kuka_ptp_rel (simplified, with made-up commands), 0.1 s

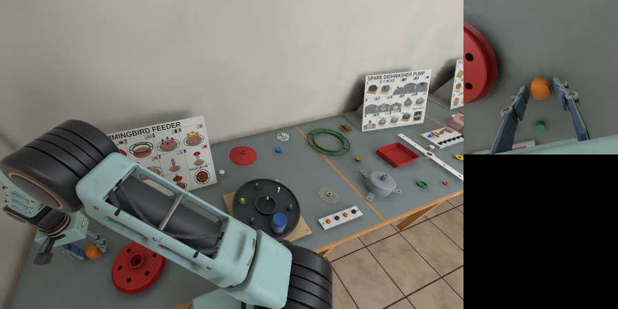R joints -52 56 3 79 -3 45 55, 373 478 34, -1 0 -100, -2 100 0, 54. Torso joints 439. Base. Camera -3 110 727, 67 -22 -71, -31 -95 0

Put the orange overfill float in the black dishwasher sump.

PTP_REL {A1 0.00, A2 0.07, A3 0.00, A4 -0.11, A5 0.00, A6 0.06, A7 0.00}
GRIP(14.4)
